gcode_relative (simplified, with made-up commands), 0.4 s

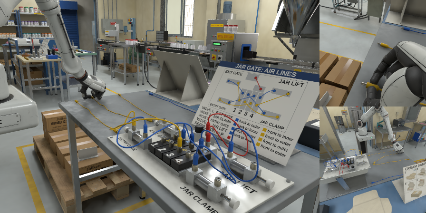R 614 447 7, 7 46 -89, 99 -13 0, 0, tips 25 52 154, 26 79 157, 10 65 87, -15 62 78, -32 60 71. Base. Camera -2 -849 390, 63 72 -29, 76 -65 2

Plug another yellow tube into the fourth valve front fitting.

G91 G1 X-1.2 Y-1.3 Z0.7
M100 (middle) 0.0 -0.9 1.0
M100 (ring) 0.0 -0.3 1.2
M100 (little) 0.3 -1.0 0.6
